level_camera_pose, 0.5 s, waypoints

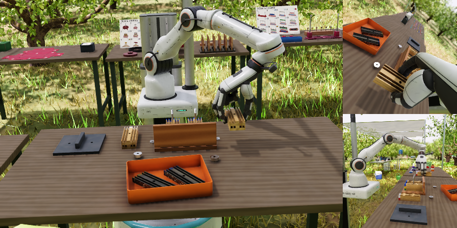R 212 542 1423, 1 100 -1, -100 1 1, 50, tips 22 31 176, 34 102 178, 9 103 178, -14 59 80, -31 59 73. Base. Camera 667, -2 34 94, 100 5 0
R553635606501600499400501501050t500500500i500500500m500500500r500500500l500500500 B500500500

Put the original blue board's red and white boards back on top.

R530623620500600500400500501035t502523495i499488497m500490497r500502499
